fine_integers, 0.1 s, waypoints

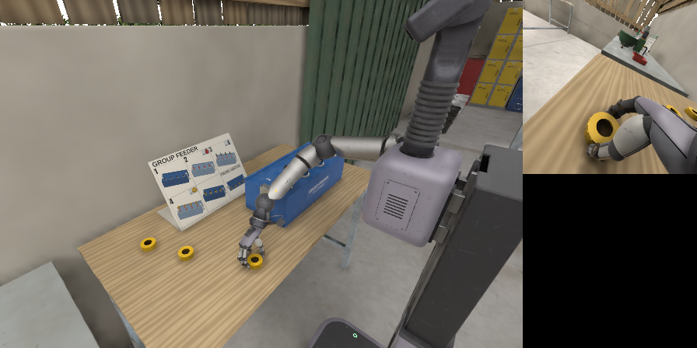R 393 179 15, -35 10 -93, 26 96 1, 48, tips 13 7 105, 20 68 105, 6 68 105, -8 34 55. Base. Camera -24 619 713, 57 -65 -50, -76 -65 0
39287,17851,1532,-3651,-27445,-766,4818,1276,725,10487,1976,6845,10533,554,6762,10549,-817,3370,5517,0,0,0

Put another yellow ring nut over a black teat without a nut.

39381,17841,1493,-3657,-27438,-746,3184,1358,2365,10278,1876,6045,10433,535,5937,10352,-817,3370,5217,13,46,2
